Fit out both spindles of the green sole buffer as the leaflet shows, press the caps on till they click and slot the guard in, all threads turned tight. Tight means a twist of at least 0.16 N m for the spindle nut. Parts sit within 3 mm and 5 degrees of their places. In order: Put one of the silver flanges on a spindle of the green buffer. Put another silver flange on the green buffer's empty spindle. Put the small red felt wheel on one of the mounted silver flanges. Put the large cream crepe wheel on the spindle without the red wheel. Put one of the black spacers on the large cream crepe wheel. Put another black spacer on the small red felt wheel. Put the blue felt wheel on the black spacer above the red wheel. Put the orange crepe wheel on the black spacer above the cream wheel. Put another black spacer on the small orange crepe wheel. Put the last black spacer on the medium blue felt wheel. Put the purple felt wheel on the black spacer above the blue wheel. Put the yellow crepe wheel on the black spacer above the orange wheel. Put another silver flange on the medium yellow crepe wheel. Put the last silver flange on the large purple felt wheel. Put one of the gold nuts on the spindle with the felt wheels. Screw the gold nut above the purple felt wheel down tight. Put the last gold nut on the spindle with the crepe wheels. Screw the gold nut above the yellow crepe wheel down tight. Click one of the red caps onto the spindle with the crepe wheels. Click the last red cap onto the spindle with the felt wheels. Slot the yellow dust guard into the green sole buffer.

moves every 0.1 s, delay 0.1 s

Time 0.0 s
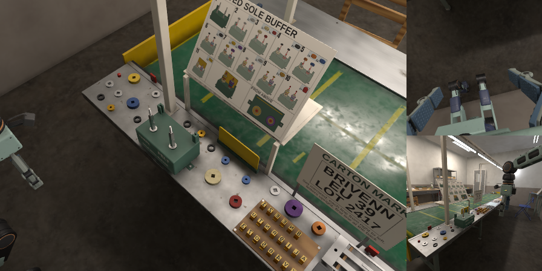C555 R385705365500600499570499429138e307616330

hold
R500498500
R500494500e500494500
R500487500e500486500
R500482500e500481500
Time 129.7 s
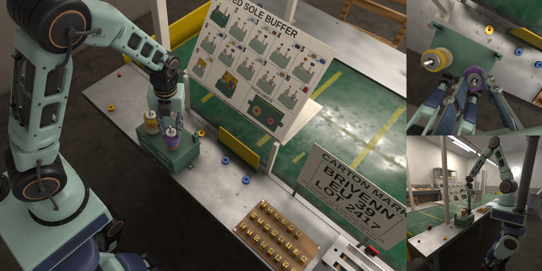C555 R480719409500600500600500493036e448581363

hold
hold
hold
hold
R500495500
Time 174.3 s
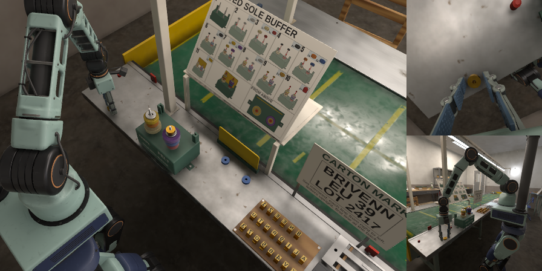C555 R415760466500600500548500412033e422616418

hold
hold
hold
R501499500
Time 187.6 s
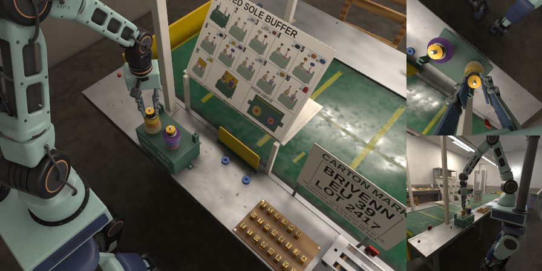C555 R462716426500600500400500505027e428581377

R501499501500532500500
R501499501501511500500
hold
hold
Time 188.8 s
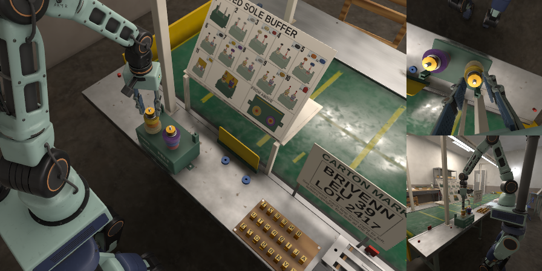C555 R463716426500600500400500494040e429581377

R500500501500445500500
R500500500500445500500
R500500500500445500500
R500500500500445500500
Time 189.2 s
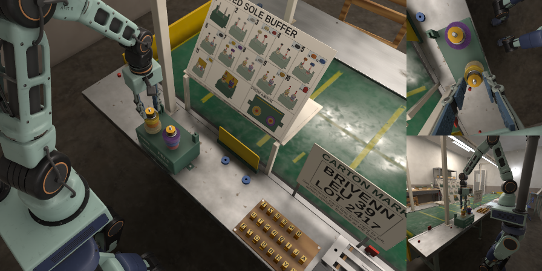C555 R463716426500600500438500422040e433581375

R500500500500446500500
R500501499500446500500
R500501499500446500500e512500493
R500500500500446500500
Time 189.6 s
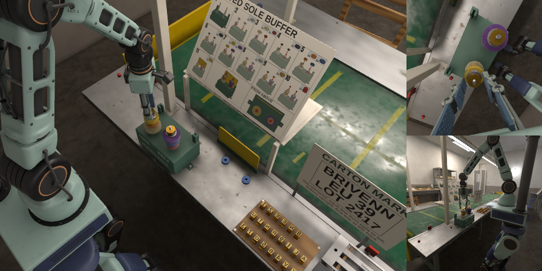C555 R463716426500600500516500401040e437581372

R500500500500446500500
R499500500500445500500
R500500500500445500500
R500500500500446500500
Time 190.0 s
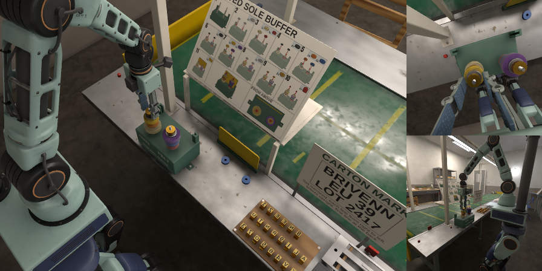C555 R462716426500600500583500445040e441581370

R500500500500445500500
R500500500500445500500
R500500500500445500500
R500500500500445500500
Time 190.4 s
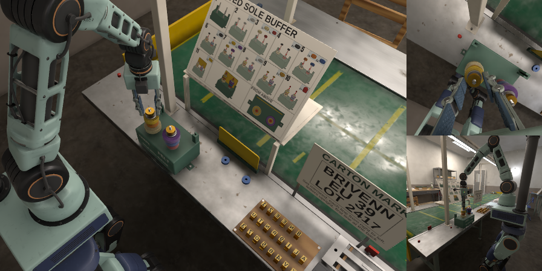C555 R463716426500600500597500524040e446582368

R500500500500446500500
R500500500500446500500
R500501500500446500500
R500500499500446500500e518505491
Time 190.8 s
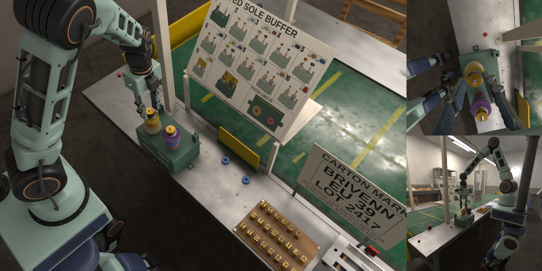C555 R463716426500600500548500588040e452583365

R500500499500445500500
R500500500500446500500
R499501500500445500500
R500500500501445500500
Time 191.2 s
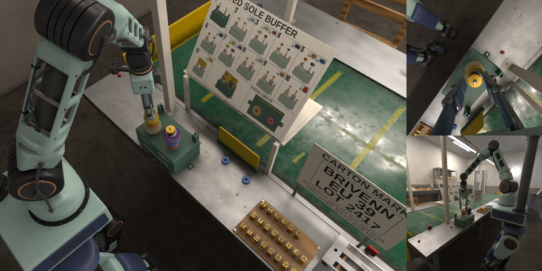C555 R463716426501600500467501594040e460586362

R500500499500446501500
R499500500500449501500
R500501501500469500500
hold
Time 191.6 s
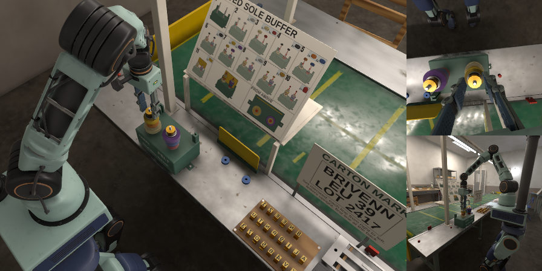C555 R463716426500600500411500546040e467590358

hold
R500500500500500500477
hold
hold
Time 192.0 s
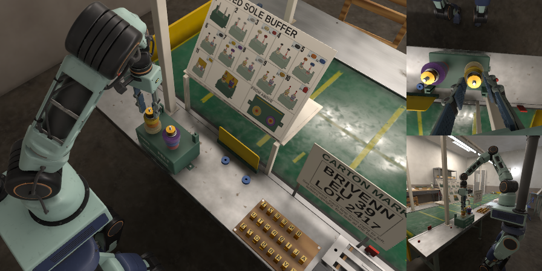C555 R463716426500600500409500542033e467591358

hold
hold
hold
R499500500500504500500
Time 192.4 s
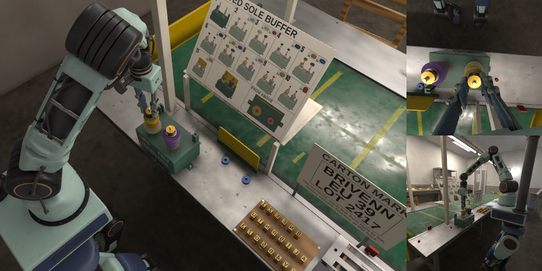C555 R463716426500600500409500542027e467590358

R499500500500524500500
R500500500500544500500
R500500500500553500500
R500500500500555500500
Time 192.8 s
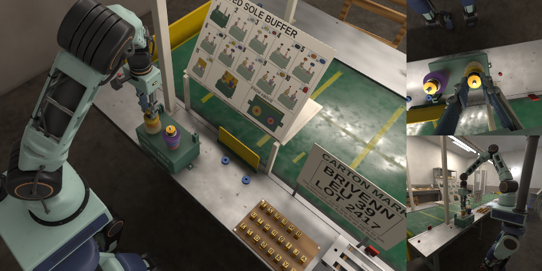C555 R463716426500600500436500577027e461587361

R500500500500556500500
R500500500500556500500
R501500499500556500500
R501500499500555500500
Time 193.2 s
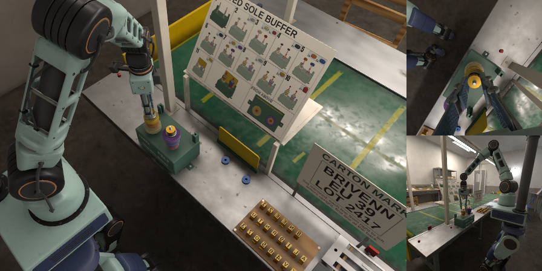C555 R462716426500600500515500599027e453584365

R501499499500556500500
R501499499500555500500
R501499499500555500500
R501499499500555500500
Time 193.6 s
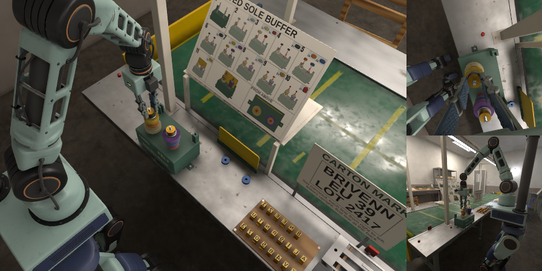C555 R462716426500600500583500555027e447582368

R500499498500556500500
R500499498500556501500
R500499498500555501500
R500499499499555501500
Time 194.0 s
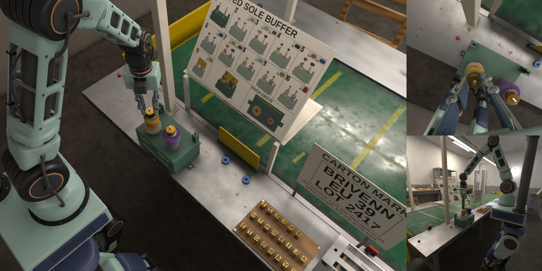C555 R463716426500600501597500474027e442581370

R500499499499555501500
R500499499500556501500
R499499499500556501500
R499499499500556501500
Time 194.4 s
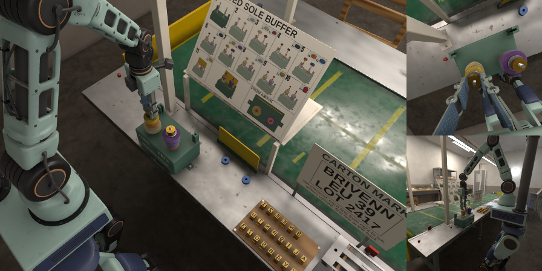C555 R463716426501600500546500411027e437581373

R499499499500556501500
R499499500500555501500e495500502
R499499500500555501500
R499499500501556501500
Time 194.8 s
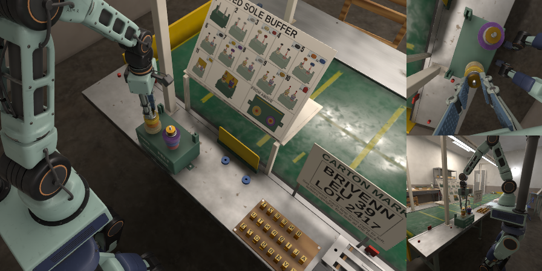C555 R463716426500600499465500406027e434581375

R499499500501555500500
R500499501500554500500
R500499501500556500500
R500499501501556500500
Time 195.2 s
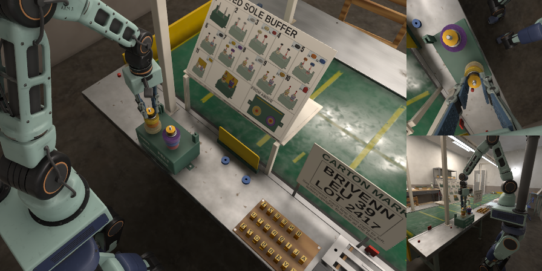C555 R463716426500600499407500464027e430581377

R500499501501555500500
R501499501500551500500
R501499501500532500500
R501499501501511500500
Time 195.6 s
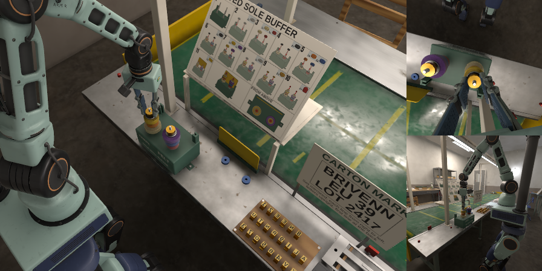C555 R462716426500600499408500539027e427581379

hold
hold
R501499501500499500513
hold
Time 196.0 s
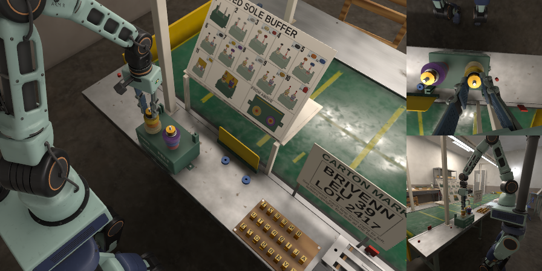C555 R462716426500600500410500543027e426581379

R501499501501496500500
R500499500501490500500
R500500499500472500500
R500500499500455500500
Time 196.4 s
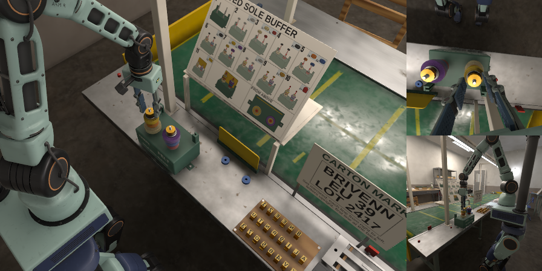C555 R463716426500600500405500531040e428581378

R500500500500447500500
R500500500500446500500
R500500500500446499500
R500500500500445499500
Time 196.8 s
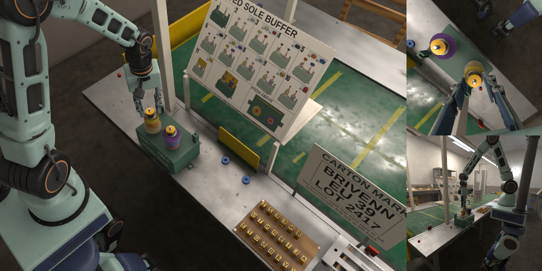C555 R463716426500600500411500455040e431581376

R500500499500444500500
R500500500500445500500
R500500500500445500500
R500501500500446500500
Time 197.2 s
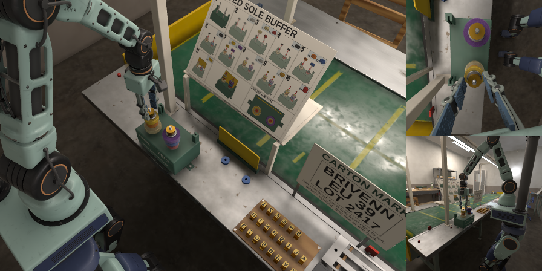C555 R463716426500600500474500403040e435581374

R500501500500446500500
R500500500500446500500e512501494
R499500500500446500500
R500500500500445500500
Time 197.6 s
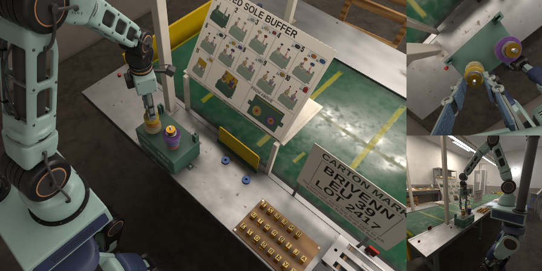C555 R463716426500600500553500416040e440581371

R500500500500445500500
R500500500500445500500
R500500500500445499500
R500500500500446499500
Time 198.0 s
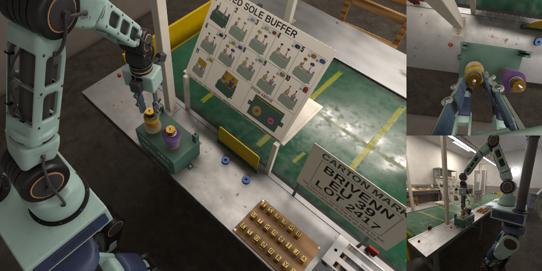C555 R463716426500600500599500483040e444582369

R500500499500446500500
R500500499500445500500
R500500500500445500500
R499500500500446500500
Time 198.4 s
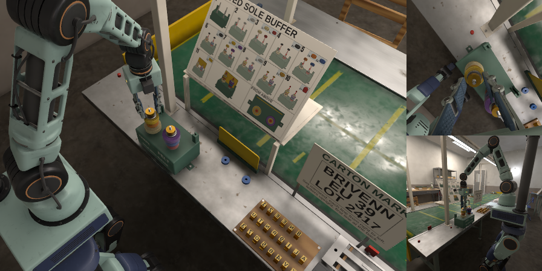C555 R463716426500600500579500562040e449583367

R500500500500446500500e518505492
R500501500500446500500
R500501500500445500500
R499500500500445500500
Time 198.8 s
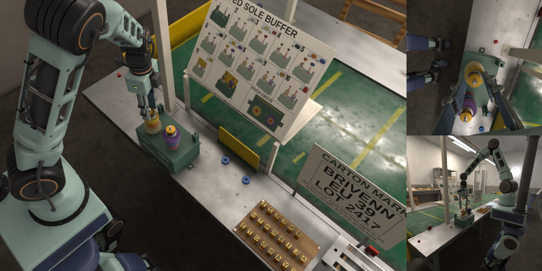C555 R463716426500600500508500600040e456585364

R500500499500446500500
R500500500500446500500
R500500500500445501500
R500500500500448501500
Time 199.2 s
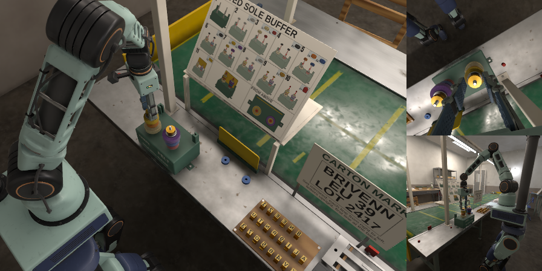C555 R463716426500600500432500573040e464589360

R500501500500469500500
hold
R499500500500499500500
R500500499500500500477
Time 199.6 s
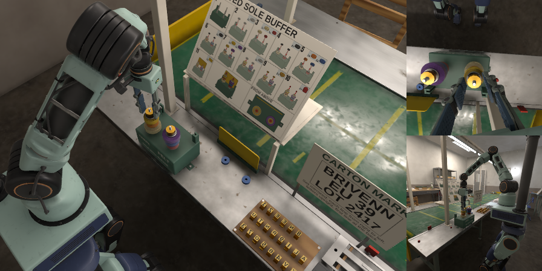C555 R463716426500600500409500542040e468591359

hold
hold
hold
hold
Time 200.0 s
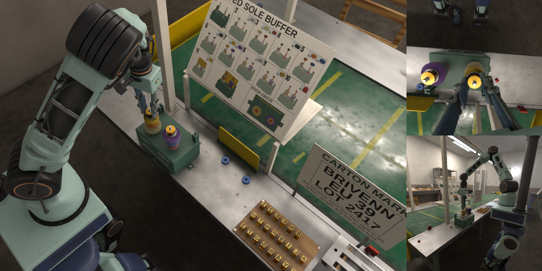C555 R463716426500600500409500542027e467591359

hold
R500499501501504500500
R500500501500523500500
R500500501500544500500
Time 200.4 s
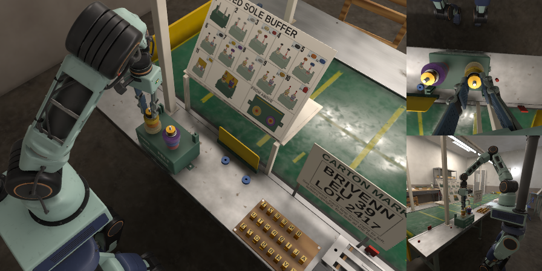C555 R463716426500600500412500548027e466590359

R500500501500554500500
R501499500500555500500
R501499500500556500500
R501499500500555500500
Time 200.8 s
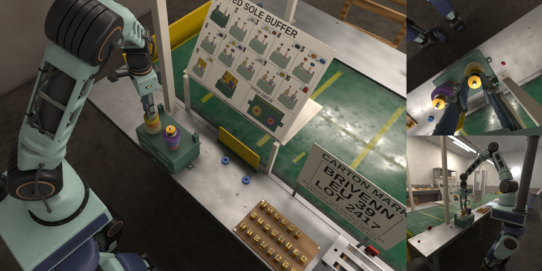C555 R462716426500600500473500596027e457585363

R501499500500556500500
R502499499500556500500
R502499499500555500500
R501499498499555500500
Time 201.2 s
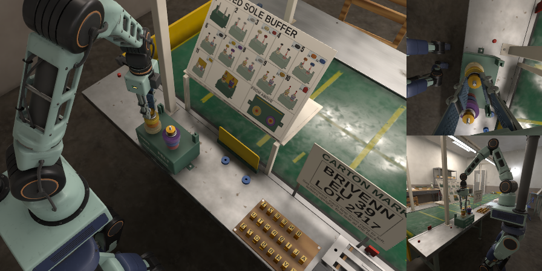C555 R462716426500600500553500585027e450583366

R501499498499556500500
R501499498499555500500
R501499498499556500500
R501499498499555500500
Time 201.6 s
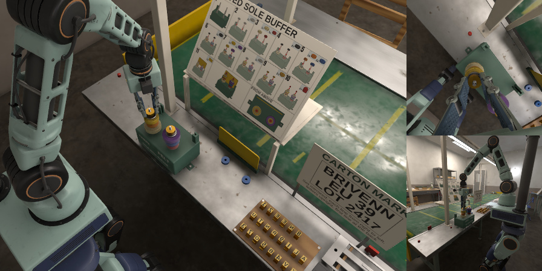C555 R463717427500600500599500516027e444582369

R500499498499555501500
R500499498500555501500
R499499498500556501500
R499499498500555501500
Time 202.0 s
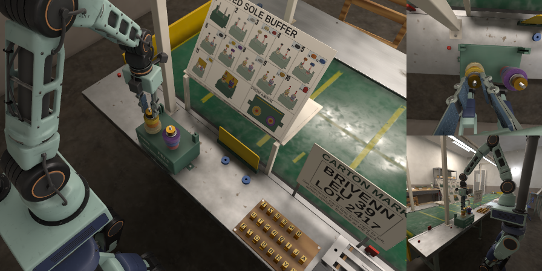C555 R463717426501600500578500438027e439581372

R499499498500555501500
R499499499500555501500
R499499499500556501500e494500502
R498499499500555501500
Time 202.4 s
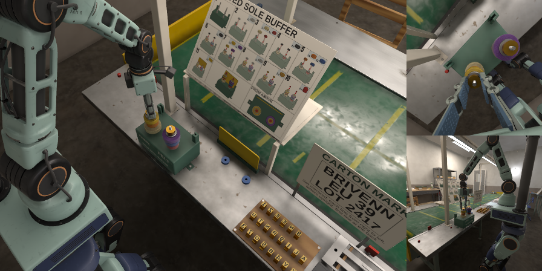C555 R463717426501600500506500400027e436581374

R498499500501555501500
R499499500501555501500
R499499501501555501500
R499499501501555501500
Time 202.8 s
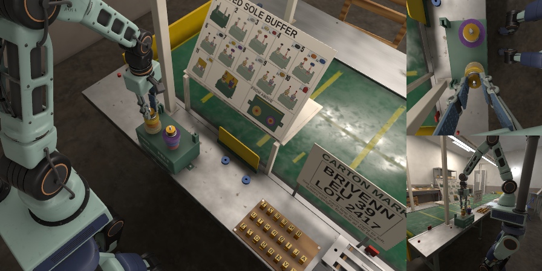C555 R463717426500600499430500429027e432581376

R499499501501556500500
R500499502501556500500
R500499502501556500500
R501499502501551500500
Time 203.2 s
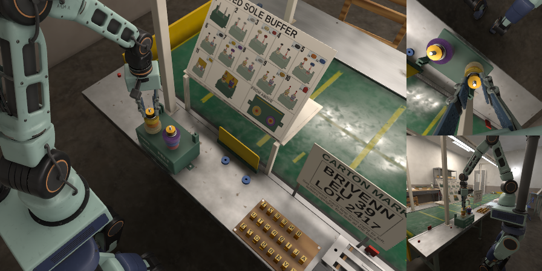C555 R462717425500600499400500506027e428581378

R501499502501531500500
R501499502501511500500
hold
hold
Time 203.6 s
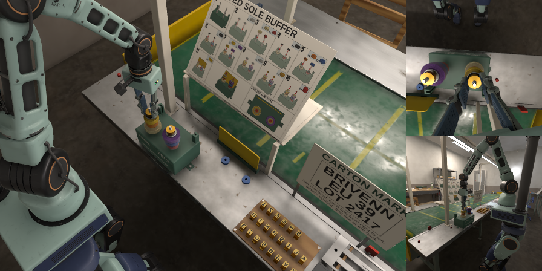C555 R462717426500600499410500543027e426582379

R500500500500500500500
hold
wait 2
R501499501500499500513
R502499502501498500500
